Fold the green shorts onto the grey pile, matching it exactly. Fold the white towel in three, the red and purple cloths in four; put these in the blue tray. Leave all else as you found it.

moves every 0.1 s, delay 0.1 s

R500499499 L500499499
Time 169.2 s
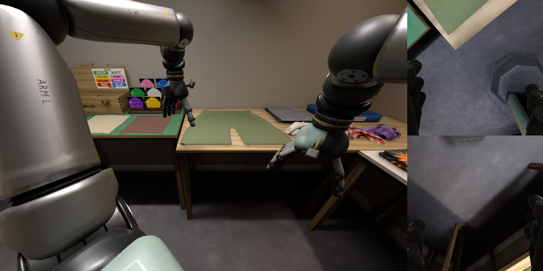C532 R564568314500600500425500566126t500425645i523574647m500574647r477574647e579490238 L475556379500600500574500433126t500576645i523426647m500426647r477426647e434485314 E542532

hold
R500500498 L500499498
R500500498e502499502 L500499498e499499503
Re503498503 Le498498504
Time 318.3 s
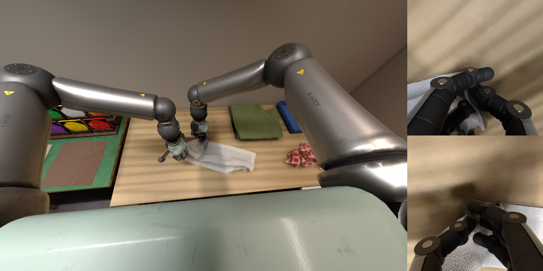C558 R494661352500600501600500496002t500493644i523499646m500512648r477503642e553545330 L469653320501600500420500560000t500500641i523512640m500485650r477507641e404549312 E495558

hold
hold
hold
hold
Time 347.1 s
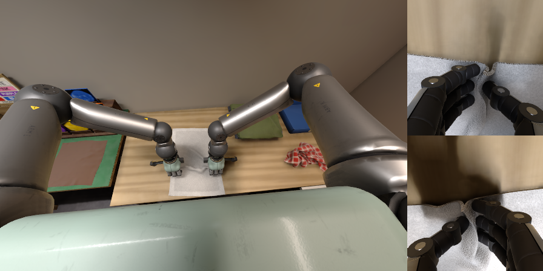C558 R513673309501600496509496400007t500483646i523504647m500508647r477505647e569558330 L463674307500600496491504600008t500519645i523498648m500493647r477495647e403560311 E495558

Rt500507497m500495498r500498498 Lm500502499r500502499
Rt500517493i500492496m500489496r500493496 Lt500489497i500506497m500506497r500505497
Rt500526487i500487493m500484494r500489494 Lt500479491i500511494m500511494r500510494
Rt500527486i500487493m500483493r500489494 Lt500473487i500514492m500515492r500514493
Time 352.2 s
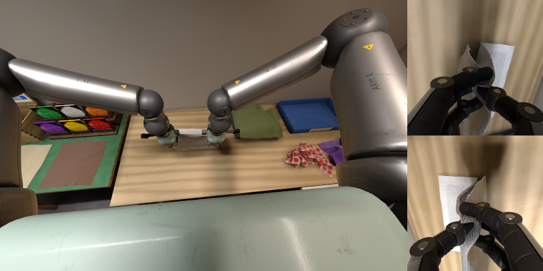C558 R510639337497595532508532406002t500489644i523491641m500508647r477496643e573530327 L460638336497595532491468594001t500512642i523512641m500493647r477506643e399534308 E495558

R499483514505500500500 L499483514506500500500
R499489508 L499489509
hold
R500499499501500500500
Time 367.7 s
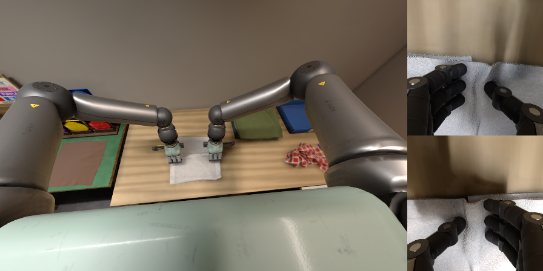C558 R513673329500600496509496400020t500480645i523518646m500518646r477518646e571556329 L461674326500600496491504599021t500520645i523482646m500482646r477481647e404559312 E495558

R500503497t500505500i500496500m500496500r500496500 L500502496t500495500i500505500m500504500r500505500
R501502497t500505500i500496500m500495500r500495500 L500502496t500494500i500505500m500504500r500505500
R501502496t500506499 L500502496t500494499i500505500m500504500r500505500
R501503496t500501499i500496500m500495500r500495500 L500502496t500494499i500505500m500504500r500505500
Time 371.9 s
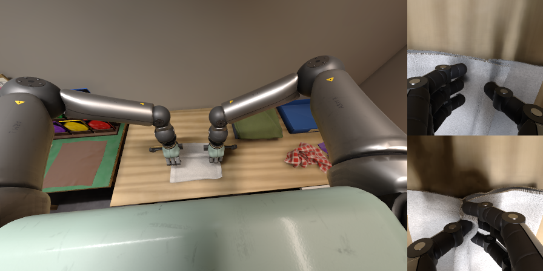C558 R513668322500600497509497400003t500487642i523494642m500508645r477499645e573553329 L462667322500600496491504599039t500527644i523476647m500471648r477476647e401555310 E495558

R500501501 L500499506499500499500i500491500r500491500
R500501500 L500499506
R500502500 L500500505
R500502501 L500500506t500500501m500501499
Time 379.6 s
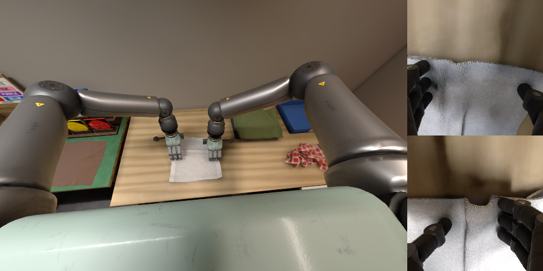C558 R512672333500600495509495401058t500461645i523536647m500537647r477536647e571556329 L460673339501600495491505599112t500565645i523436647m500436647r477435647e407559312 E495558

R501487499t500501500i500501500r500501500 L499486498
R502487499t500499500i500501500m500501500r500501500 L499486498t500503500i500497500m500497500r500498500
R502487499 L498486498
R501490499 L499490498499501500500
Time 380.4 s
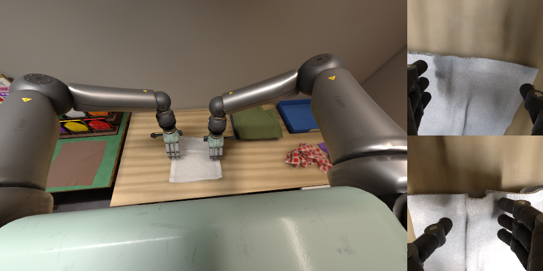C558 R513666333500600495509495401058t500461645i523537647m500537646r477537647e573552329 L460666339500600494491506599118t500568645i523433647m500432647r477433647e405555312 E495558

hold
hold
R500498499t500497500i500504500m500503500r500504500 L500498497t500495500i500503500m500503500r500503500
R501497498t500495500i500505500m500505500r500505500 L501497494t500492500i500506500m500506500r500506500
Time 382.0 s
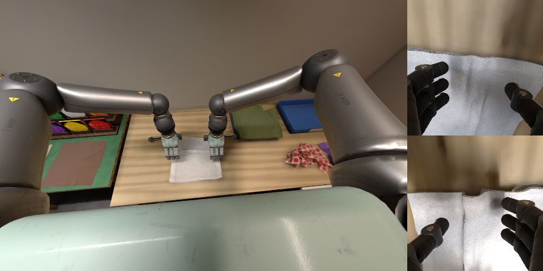C558 R513662331501600495509495401067t500457645i523541647m500542646r477542647e574549329 L460662330501600494491506599068t500546645i523460647m500460646r477460646e401553311 E495558

R500496498 L500496493t500498500i500498500
R500496498 L500497493m500499500r500499500
R501496498 L501497493
R501497498 L501496493
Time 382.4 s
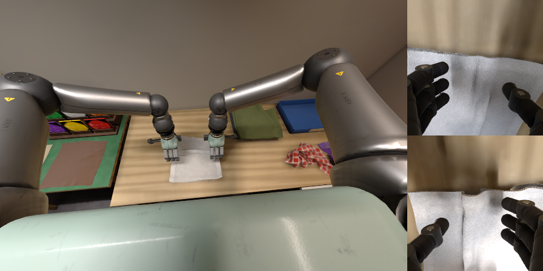C558 R514660331501600495509495401067t500457645i523541647m500542646r477542647e575549329 L460661327500600494491506599069t500544645i523458647m500458647r477458647e400552310 E495558

hold
R500499499
hold
hold
R500505497t500499500i500502500m500501500r500501500 L501505498501500500500t500501500i500499500m500499500r500499500
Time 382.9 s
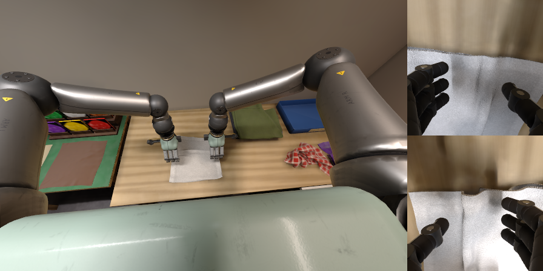C558 R514660331501600495509495401067t500457645i523541647m500542646r477542647e575548329 L460660327500600494491506599068t500544645i523458647m500458647r477458647e400552310 E495558

R499511495 L502511498
R498513494 L502514498
R498513494501500500500m500501500r500501500 L502514498501500500500
R498513493 L502514498
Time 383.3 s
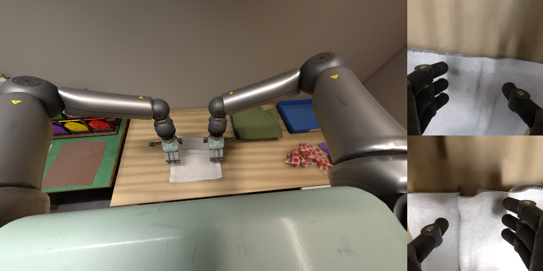C558 R513665329501600495509495401069t500456645i523543647m500542646r477542647e573552329 L461666326500600495491505600069t500544645i523458647m500457647r477458647e401556310 E495558

R498513493 L502514498501499500500
R498513494501500501500 L502513498
R499512495 L502512498501500500500
R500507497 L501508499e504501502
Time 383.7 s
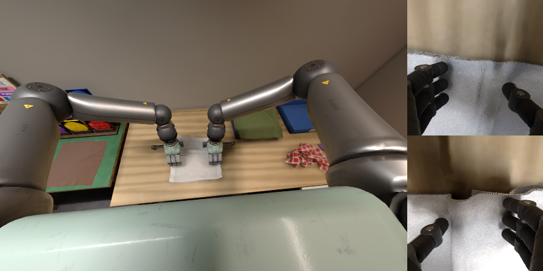C558 R512671327500600496509496401069t500456645i523543647m500543646r477543647e572557329 L462672326500600496491504599069t500545645i523458647m500457647r477458647e403560310 E495558

Le504500502
hold
hold
hold
R500501499 L500500499
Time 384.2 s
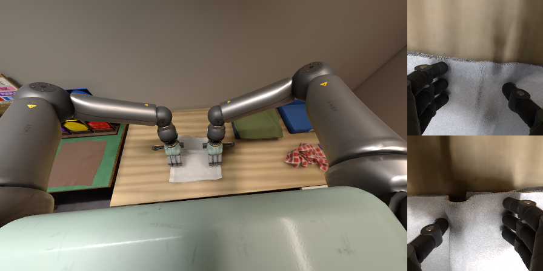C558 R512672326500600496509496401069t500456645i523543647m500543646r477543647e572557329 L462672326500600497491503600070t500545645i523458647m500457647r477458647e403559311 E495558

R500502499 L500502499
R500503499 L500503499
R500503499 L500503499
R500503499 L500503498
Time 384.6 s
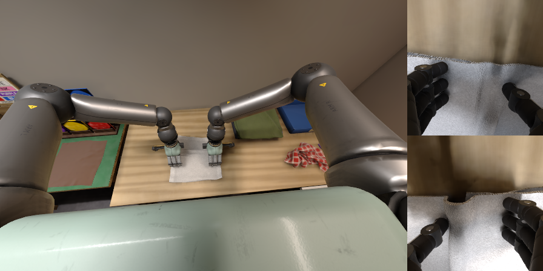C558 R512673326500600496509496401069t500456645i523543647m500543646r477543647e572558329 L462673326500600497491503600070t500545645i523458647m500457647r477458647e403560311 E495558

R500503499 L500503498i500499500
Lr500499500
Rt500499500 L500502499
L500503499m500499500
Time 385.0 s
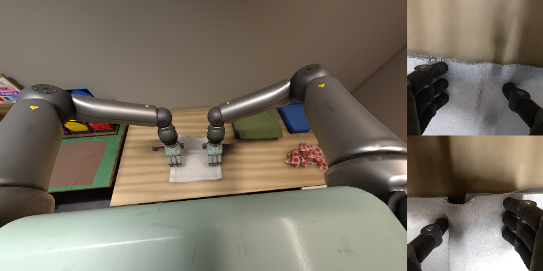C558 R512673327500600496510496401069t500456645i523543647m500543646r477543646e571558329 L462674326500600497491503600070t500545645i523458647m500458647r477458647e403560311 E495558

R500502498
Li500499500
Lt500500501
hold
Lr500499500
Rt500501500i500498500m500498500r500498500 Lt500498500i500501500m500502500r500501500
Rt500505500i500495500m500495500r500495500 Lt500495500i500505500m500505500r500505500
hold
R500503499t500505500i500495500m500495500r500495500 Li500505500m500505500r500505500
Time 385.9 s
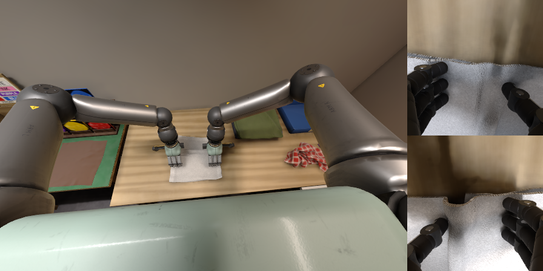C558 R512673327500600496510496401067t500457645i523542646m500541646r477541646e571558329 L462674326500600496491504600067t500543645i523459646m500458646r477458646e403560311 E495558

Rt500505500i500495500m500495500r500495500 Lt500495500i500505500m500505500r500505500
R501502500t500505500i500495500m500495500r500495500 Lt500495500i500505500m500505500r500505500
Rt500505500i500495500m500495500r500495500 Li500505500m500505500r500505500
Rt500505500i500495500m500495500r500495500 Lt500495500i500505500m500505500r500505500
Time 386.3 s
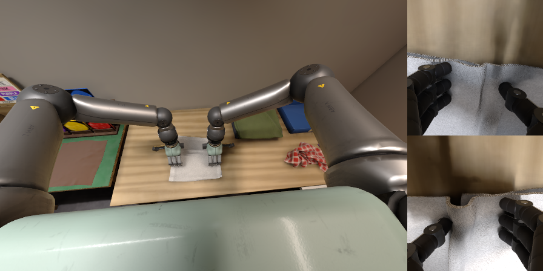C558 R512673327500600496510496401057t500462645i523537646m500537646r477537646e571558329 L462674326501600496491504600059t500539645i523464646m500463646r477462646e403560311 E495558

Rt500505500i500495500m500495500r500495500 L500503499t500495499i500505500m500505500r500505500
Rt500505500r500495500 Li500505500m500505500r500505500
Rt500505500i500495500m500495500r500495500 Lt500495500i500505500m500505500r500505500
Rt500505500r500495500 Lt500495500i500505500r500505500
R501503500t500505500i500495500m500495500r500495500 Li500505500m500505500r500505500
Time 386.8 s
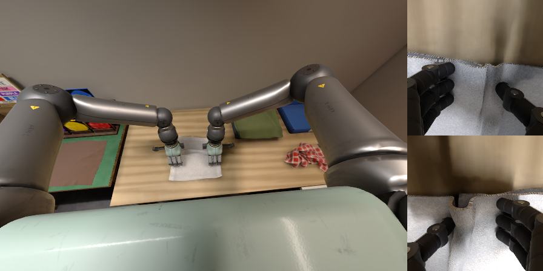C558 R512673327500600496510496401050t500466645i523534646m500533646r477534646e571558329 L462674326501600496491504600051t500535645i523467646m500466646r477466646e404560311 E495558

Rt500505500r500495500 Lt500495500i500505500r500505500
Rt500505500i500496500m500495500r500495500 Lt500495500i500505500m500505500
Rt500505500i500496500r500495500 Li500505500r500505500
Rt500505500i500496500m500495500r500495500 Lt500495500i500505500m500504500
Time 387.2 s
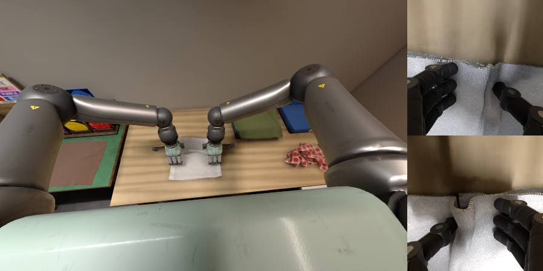C558 R512673327500600496510496401043t500470645i523532646m500530646r477531646e571558329 L462674326501600496491504599043t500530645i523471646m500469646r477469646e404560311 E495558

R501502500t500505500i500496500r500495500 Lt500495500i500505500m500504500r500505500
Rt500505500i500496500m500496500r500495500 Li500505500m500505500r500505500
R500503500t500505500i500496500m500496500r500495500 Lt500495500i500505500
Rt500505500i500496500m500496500r500495500 Lt500495500i500505500m500504500r500505500
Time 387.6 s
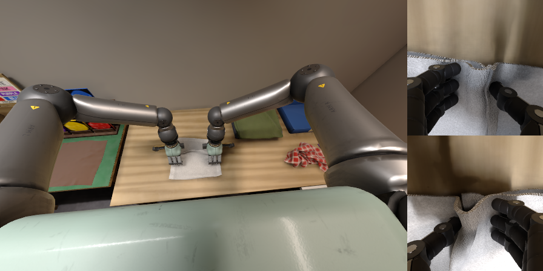C558 R512673327500600496510496401035t500475645i523529646m500527646r477527646e571558329 L462674326501600496491504599036t500527645i523474646m500473646r477472646e404560311 E495558

Rt500505500i500496500m500496500r500495500 Lt500495500i500505500m500504500
Rt500505500i500496500m500496500r500495500 Lt500495500i500505500m500504500r500505500
Rt500505500i500496500m500496500r500495500 Lt500495500i500505500m500505500
Rt500505500i500496500m500496500r500495500 L499503501t500495500i500505500r500505500
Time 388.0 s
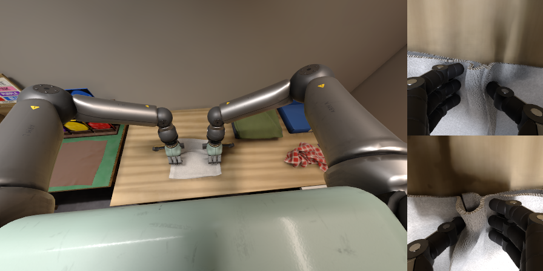C558 R512673327500600496510496401027t500479645i523525646m500524646r477524647e571558329 L462674326501600496491504599030t500522645i523478647m500475646r477475646e404560311 E495558

R501502500t500505500i500496500m500496500r500495500 Lt500495500i500505500m500504500
Rt500506499m500496500r500495500 Lt500495500i500505500m500504500r500505500
R501503501t500506499i500496500m500496500r500495500 Lt500495500i500505500m500504500r500505500
Rt500506500m500495500r500495500 L499502500t500495500i500505500m500504500r500505500
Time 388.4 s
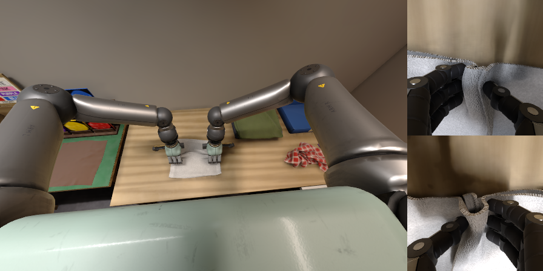C558 R512673327500600496510496401021t500483645i523523646m500522647r477520647e571558329 L462674326501600496491504600022t500518645i523481647m500478646r477478647e404560311 E495558

R501503500i500496501r500494500 L499503500t500495500i500506500m500504500r500505500
Rt500501500m500494500 Lt500494500i500506500m500504500r500505500
R501503500t500500499i500495500r500493499 Lt500494499i500506499m500505500r500505500
R501503500i500494499m500493499r500498499 Lt500493499i500501499m500505500r500505500
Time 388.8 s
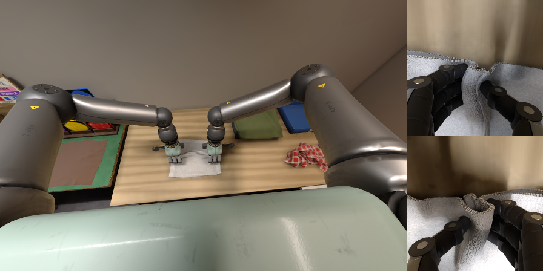C558 R512673327500600496510496401018t500485646i523521647m500520647r477519648e571558329 L462674326501600496491504600016t500514646i523484647m500481647r477481647e403560312 E495558

Ri500494499m500492499 Lt500498499m500506500r500506500
R501502501i500494499 Lm500501499
Rt500501500m500498499 L499503500r500507499
R501503501i500495500 Lm500502499r500502499
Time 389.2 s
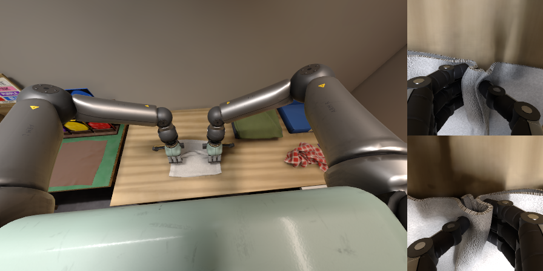C558 R512673327500600496510496401016t500484645i523516647m500517648r477518647e572558329 L462674326501600496491504600015t500514646i523484647m500481647r477484647e403560311 E495558

Ri500495500 Lt500488495i500505498m500507498r500506497
Ri500495500r500499500 Lt500478489i500511496m500513496r500511495
Ri500494500 Lt500472484i500515494m500517494r500515494
Ri500493500 Lt500475486i500513495
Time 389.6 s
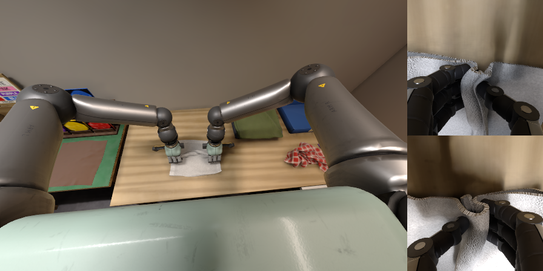C558 R512673327500600496509496401017t500484645i523514647m500518647r477518647e571558329 L462674326501600496491504600010t500509644i523487645m500482646r477489645e403560311 E495558

Rt500506498i500496498m500496499r500496499 Lm500516495
Rt500516493i500491496m500491497r500491497
Rt500525488i500487494m500486495r500486495 L500503500
Rt500524487i500486494m500485495r500486495
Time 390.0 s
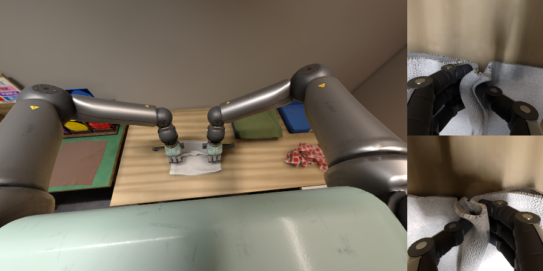C558 R512673327500600496509496401008t500491643i523510646m500516646r477513645e571558329 L462674326501600496491504600009t500508643i523488645m500482646r477489645e403560311 E495558

Rm500485495
Ri500487495
hold
Rr500491497
R501503499
hold
Rt500521489 L499504500
hold
Rt500521488 L499503500
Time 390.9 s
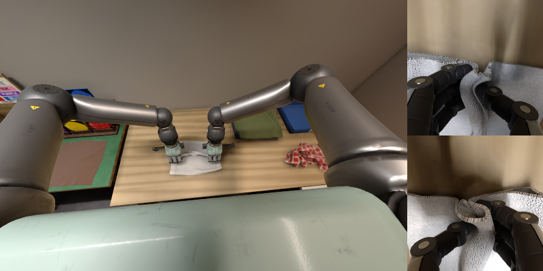C558 R512673327500600496509496401007t500491643i523509646m500516646r477510645e571558329 L462674326500600496491504600009t500508643i523488645m500482646r477489645e403560311 E495558

Rm500484494r500491496
hold
hold
hold
L500503500
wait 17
R500496500502500500500 L499496500502500500500
R500490500503500500500 L499489500503500500500
R500487500503500500500 L500485499503500501500t500478487
R500485499503500500500 L501483498503500501500
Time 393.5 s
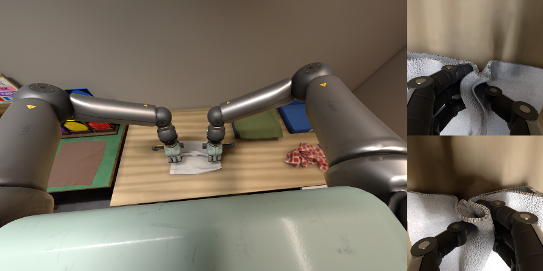C558 R512670327500600499509499400007t500491643i523508646m500516646r477510645e572556329 L462671326500600499491501600009t500508643i523488645m500482646r477491645e402558310 E495558

R501485498503500500500 L500483498503500500500
R501485499503500500500 L500483498503499500500
R500485499503500500500 L500484499503500500500
R499485499503500500500 L500485499503500501500
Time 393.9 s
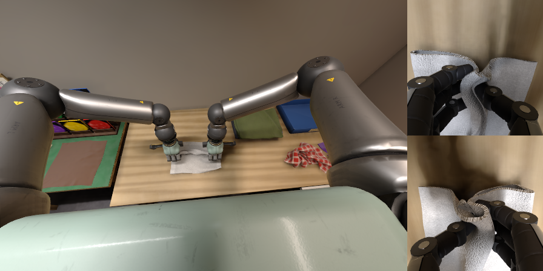C558 R512664327500600503509503400007t500491643i523508646m500516646r477509644e573552329 L462664325500600503491497600009t500508643i523489645m500482646r477491645e400554310 E495558

R500485500503500500500 L500484499503500501500
R500486500503500500500 L500484499503500500500
R500485499503500500500 L500484499503500500500
R500486499503500500500 L500485498503500500500
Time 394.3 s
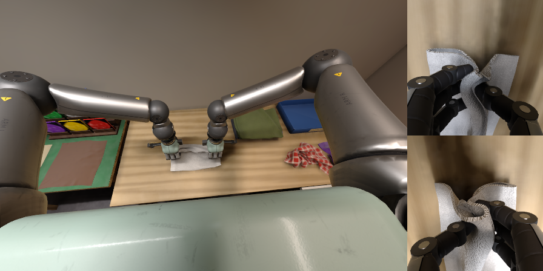C558 R512658327500600507509507401007t500491643i523508646m500516646r477509644e574548329 L462657325499600507491493599009t500508643i523489645m500482646r477491645e399550309 E495558

R500491499 L500490498
hold
hold
hold
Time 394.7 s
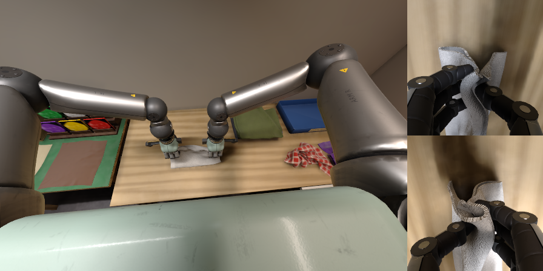C558 R512655327500600509509509401007t500491643i523508646m500516646r477509644e574547329 L462654325499600509491491599009t500508644i523489645m500482646r477491644e398549309 E495558

hold
hold
R500491504502500501500 L500491504502500501500
R500483510503500501500 L499483509503500501500
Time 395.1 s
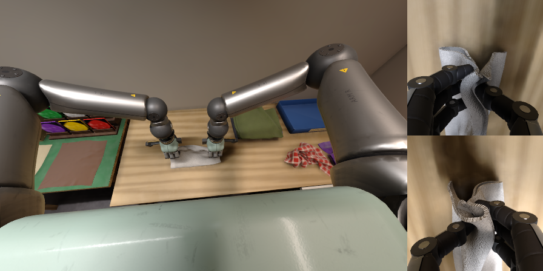C558 R512654328499599510509510401007t500491643i523508646m500516646r477509644e575546329 L462653326499599510491490599009t500508644i523489645m500482646r477491644e399548309 E495558

R500480513503500501500e502484499 L500480511503500500500e500485499
R499481512503500500500 L499480511503500500500
R499480511503500500500 L499480511504500500500
R499479512503500500500 L499480511504500500500
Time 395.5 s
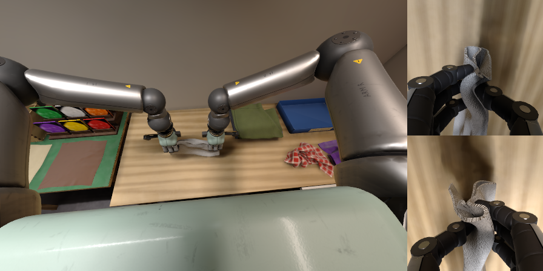C558 R511645333499599514509514401007t500491643i523508646m500516646r477509644e576539328 L461644332499599515491485598009t500508644i523489644m500482646r477491644e398541309 E495558

R499480512504500501500 L499480511503500501500
R499480512504500501500 L500480511503500501500
R499480512503500500500i500489495 L500480511504500500500
R499479512503500500500 L499480511504500500500
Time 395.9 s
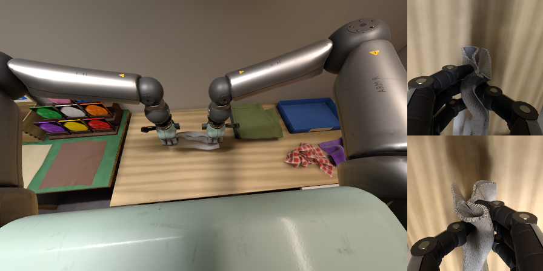C558 R510637339498598519509519402007t500491643i523508645m500516646r477509644e577534327 L461636337498598520491480598009t500509644i523489644m500482646r477491644e397536308 E495558

R499480512504500500500 L499481510504500501500e502486499
R499480512504500500500 L499480511504499501500i500509497e502479498
R499480512504500501500 L499480510503499500500e504477497
R499482511503500501500 L499482509503500500500e501482496
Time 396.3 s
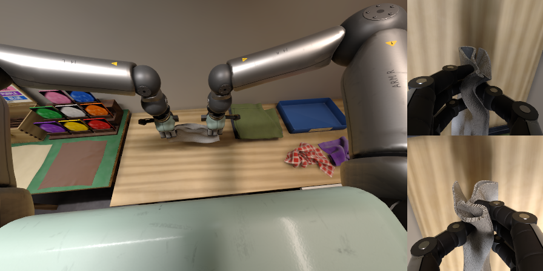C558 R510628345498597524509525403007t500491643i523507645m500516646r477509644e578529326 L460628342497597524491476597009t500509644i523490644m500482646r477491644e398528307 E495558

R500488506 L500488506
R500495502501500500500 Lt500477486m500516495
hold
hold
